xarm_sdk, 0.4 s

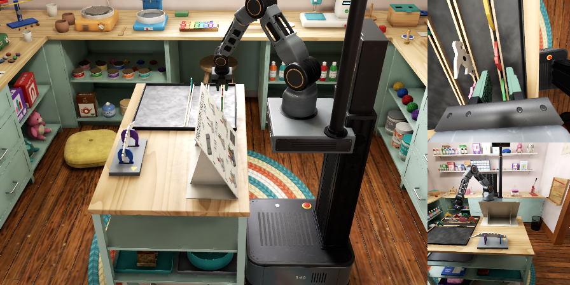R 369 -312 882, -1 -30 -96, -100 2 0, 30. Base. Camera 362 1639 1879, 2 -83 -56, -100 -2 -1
arm.set_servo_cartesian([369.2, -311.8, 882.5, 179.9, -17.3, -90.9])
arm.set_gripper_position(268)
base.move(0.0, 0.0, 0.0)

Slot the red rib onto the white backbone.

arm.set_servo_cartesian([368.9, -311.5, 858.6, 179.9, -17.2, -90.9])
